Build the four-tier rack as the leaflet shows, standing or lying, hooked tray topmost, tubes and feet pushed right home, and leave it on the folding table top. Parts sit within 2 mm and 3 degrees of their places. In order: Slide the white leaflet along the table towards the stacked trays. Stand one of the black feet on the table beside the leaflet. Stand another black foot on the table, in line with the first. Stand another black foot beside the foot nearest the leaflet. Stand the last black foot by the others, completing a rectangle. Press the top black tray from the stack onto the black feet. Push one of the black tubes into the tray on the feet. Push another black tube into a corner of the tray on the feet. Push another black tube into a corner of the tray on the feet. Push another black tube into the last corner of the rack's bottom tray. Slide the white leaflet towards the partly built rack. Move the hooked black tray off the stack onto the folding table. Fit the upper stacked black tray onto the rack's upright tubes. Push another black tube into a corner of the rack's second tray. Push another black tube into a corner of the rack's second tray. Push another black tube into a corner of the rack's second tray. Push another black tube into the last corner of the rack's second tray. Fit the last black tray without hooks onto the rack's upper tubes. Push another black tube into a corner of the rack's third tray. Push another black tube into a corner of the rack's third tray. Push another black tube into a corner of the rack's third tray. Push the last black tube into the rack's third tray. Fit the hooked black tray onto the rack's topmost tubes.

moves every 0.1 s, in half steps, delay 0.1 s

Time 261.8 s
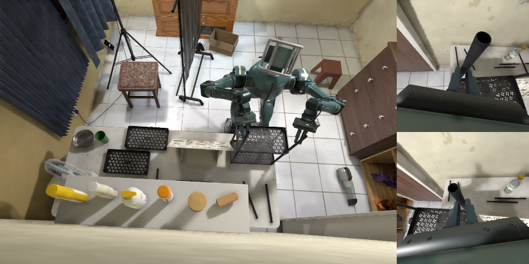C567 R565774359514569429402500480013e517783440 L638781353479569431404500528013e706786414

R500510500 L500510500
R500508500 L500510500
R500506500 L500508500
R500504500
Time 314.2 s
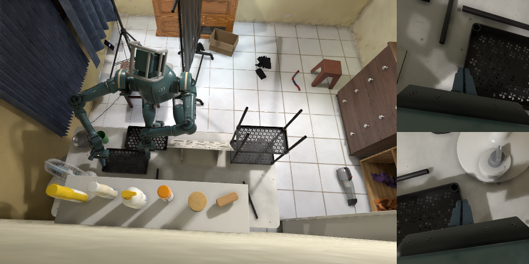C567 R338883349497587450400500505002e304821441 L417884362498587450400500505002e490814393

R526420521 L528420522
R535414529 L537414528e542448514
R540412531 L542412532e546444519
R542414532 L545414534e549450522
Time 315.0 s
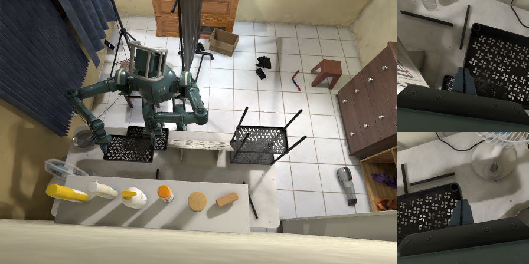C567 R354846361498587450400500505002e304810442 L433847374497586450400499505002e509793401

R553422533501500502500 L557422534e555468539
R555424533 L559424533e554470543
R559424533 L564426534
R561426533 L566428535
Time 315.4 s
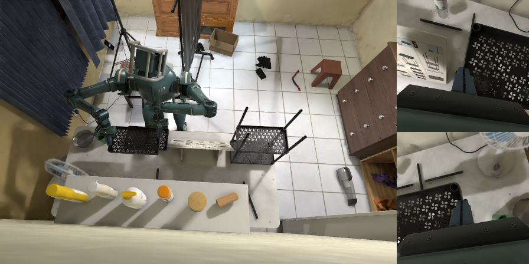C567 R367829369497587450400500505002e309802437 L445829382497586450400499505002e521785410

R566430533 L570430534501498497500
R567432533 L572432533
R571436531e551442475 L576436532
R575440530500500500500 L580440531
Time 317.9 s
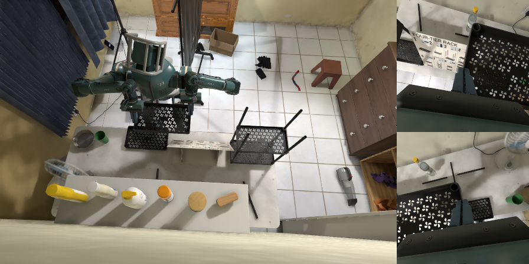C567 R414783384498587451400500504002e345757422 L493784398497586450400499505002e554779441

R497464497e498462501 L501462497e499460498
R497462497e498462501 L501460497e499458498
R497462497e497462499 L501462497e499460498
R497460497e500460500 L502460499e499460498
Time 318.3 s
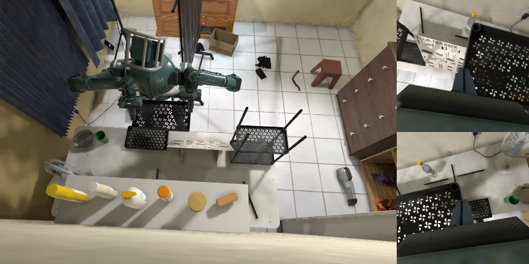C567 R414774384498587451400500504002e345748422 L492775398497586450400499504002e554770441

R497462499e500462500 L504462499e499460498
R497464499e497462499 L503464497e499462498
R497464497e497460499 L501464497e499460498
R497458497e498458501 L501458497e497456499
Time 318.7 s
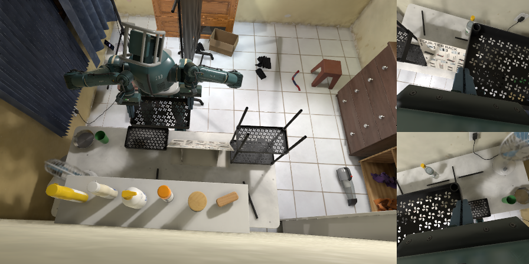C567 R414766384498587451400500504002e345740422 L493766398497586450400499505002e555761441

R497458497e500460500 L501456497e497456499
R497460499e500462500 L502460499e499460498
R497464497e498462501 L504464499e499462498
R497464497e498462501 L503464497e499462498
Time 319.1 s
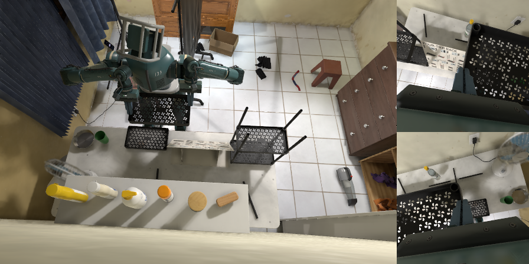C567 R414756384498587451400500504002e345731422 L492757398497586450400499504002e554752441

R497464497e497462499 L501464497e499460498
R497460497e497460499 L502460499e499458498
R497462499e497460499 L502462499e500458500
R497468499e497462499 L501468497e503462501
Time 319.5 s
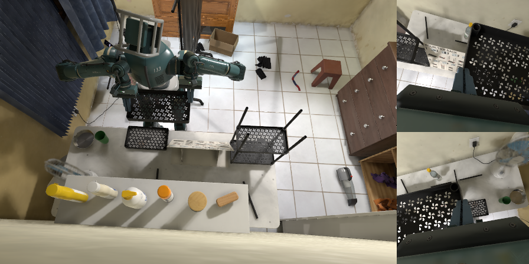C567 R414748384498587451400500504002e344722422 L492749398497586450400499504002e555743441

R497480497e497472499 L503480497e502472499
R497490497 L503490497e499486498
hold
hold
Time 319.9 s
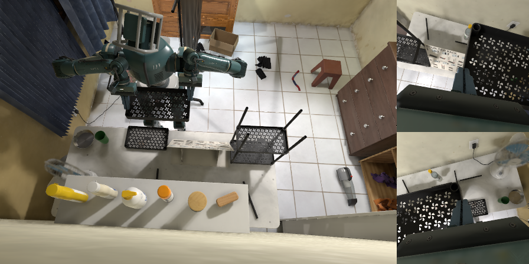C567 R414744384498587451400500504002e344715422 L492745398497587450400499505002e555737442

hold
B500502500
B500505500
B500507500
B500509500
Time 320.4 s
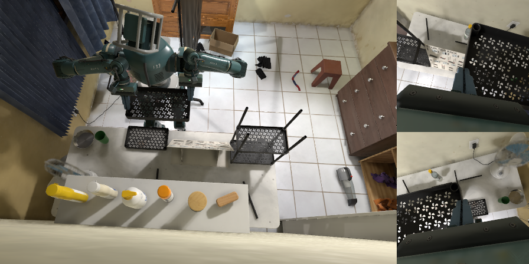C567 R415744384498587451400500504002e345716422 L493745398497587450400499505002e556738441

B500511500
B500514500
B500516500
B500518500
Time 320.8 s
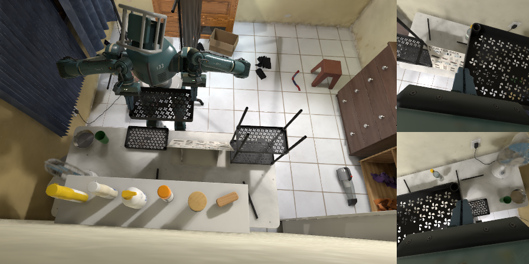C567 R420744384498587451400500504002e350716422 L498745398497586450400499505002e561737441

B500520500
B500522500
B500523500
B500525499
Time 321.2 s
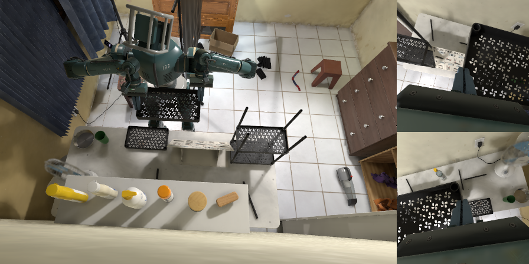C567 R428744384498587451400500504002e359716421 L507745397497586450400499505002e569737441

B500527499
B500529500
B500530500
B500532500
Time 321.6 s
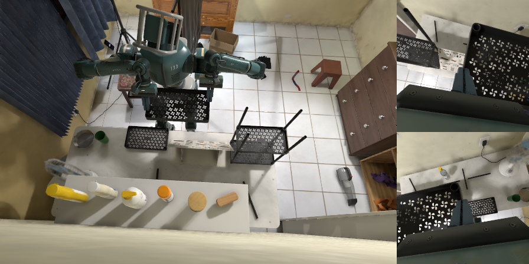C567 R440744383498587451400500505002e370716421 L518745396497586450400499505002e581737440

B500533500
B500534500
B500535500
B500537500
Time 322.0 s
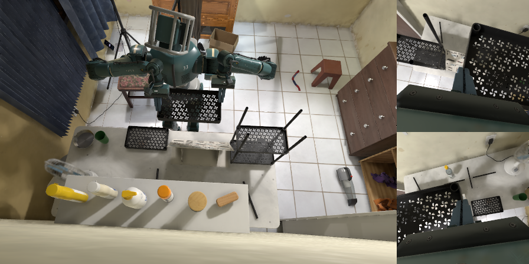C567 R455744382498587451400500505002e385716420 L533745396497586450400499505002e596737439

B500538499
B500538499
B500538500
B500539500
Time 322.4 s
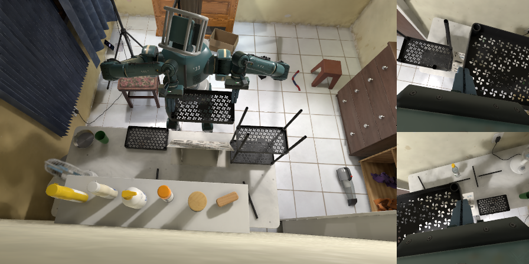C567 R471744381498587451400500505002e401716419 L550745395497586450400499505002e612737438

B500539500
B500539500
B500540500
B500540499
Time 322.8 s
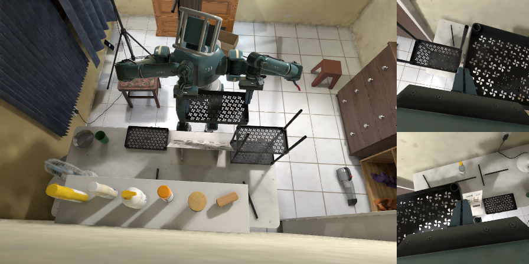C567 R489744381498587451400500505002e419716419 L567745394497586450400499505002e630737437

B500540499
B500539500
B500538500
B500538500
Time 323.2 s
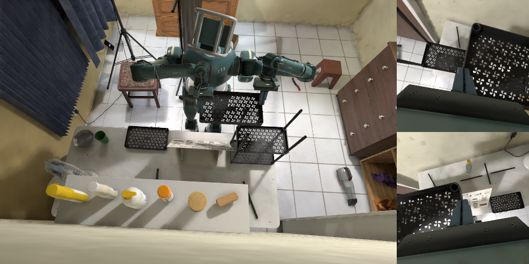C567 R506744380498587451400500505002e436716418 L585745393497587450400499505002e647737436

B500538500
B500537500
B500535500
B500534499
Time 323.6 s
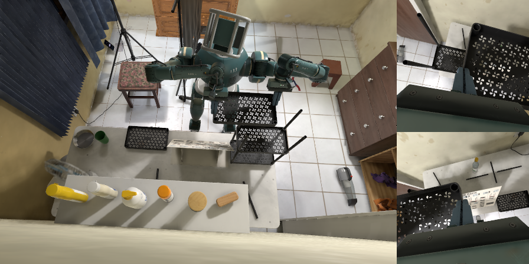C567 R523744379498587451400500505002e453716417 L601745392497587450400499505002e664737435

B500533499
B500532500
B500531500
B501530500
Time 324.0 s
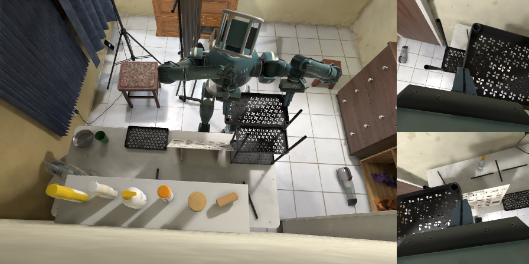C567 R537744378498587451400500505002e467716416 L616745391497587450400499505002e678737434

B500528500
R497502497 B500526500
B500524500
L502500499 B500522500
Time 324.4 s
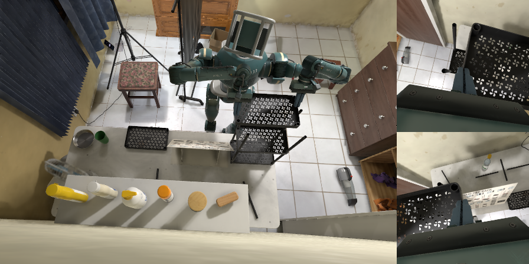C567 R550744377498587451400500505002e480716415 L628745390497587450400499505002e691737433

B500520500
B500518499
B500516500
B500513500
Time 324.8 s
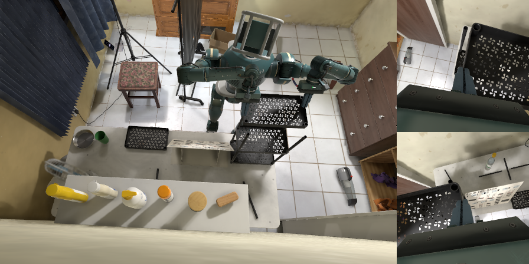C567 R559744377498587451400500505002e489716415 L637745390497587450400499505002e700737433

B500511500
B500509500
B500508500
B500505500
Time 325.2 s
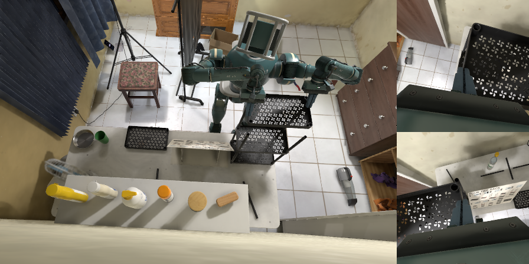C567 R564744376498587451400500505002e494716415 L642745389497587450400499505002e705737433

hold
hold
hold
hold
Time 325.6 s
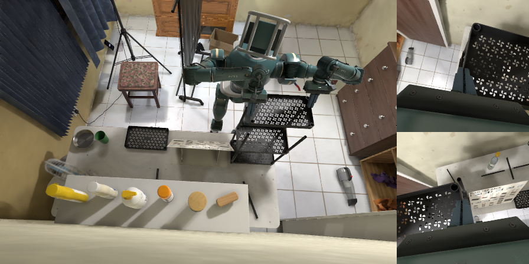C567 R565744376498587451400500505002e495716415 L643745389497587450400499505002e706737433

hold
R496510501500500500500 L497510503500500500500
R492520502 L491520505
R492524502 L492524502
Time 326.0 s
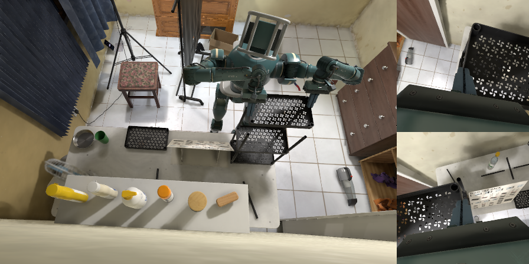C567 R565745377498587451400500505002e495716415 L643745390497586450400499505002e706738433

R497520499 L497520499
R501514497 L500514500
hold
R498502501500500500500 L500502500500500500500
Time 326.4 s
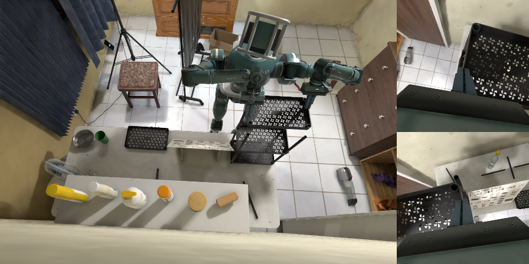C567 R564749377498587451400500505002e493718414 L642750390497586450400499505002e707739433

hold
R500500500
hold
hold
hold
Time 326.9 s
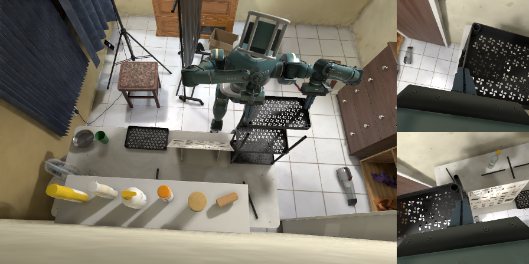C567 R564749377498587451400500505002e493718414 L642750390497586450400499505002e707740433

R498504482 L499502484
R498508463 L497504465
R498510456499500498500 L496506457499500498500
R498508461 L496506461499500498500
